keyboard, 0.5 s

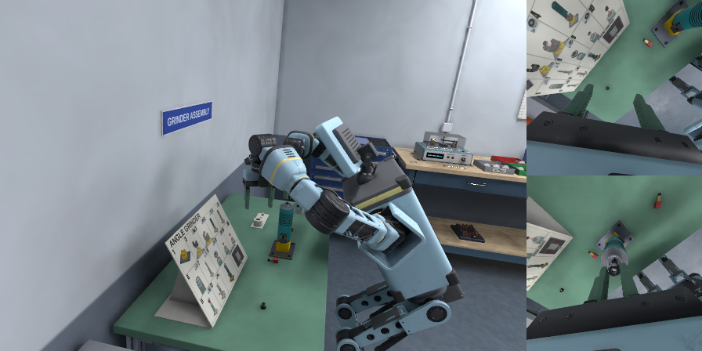R 139 493 1325, 0 100 0, 67 0 75, 21. L 16 440 1074, 1 100 -1, 95 0 31, 72. Base. Camera 755, 2 30 95, 100 -7 0

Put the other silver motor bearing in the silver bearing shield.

R> d1 f18 w1 x8
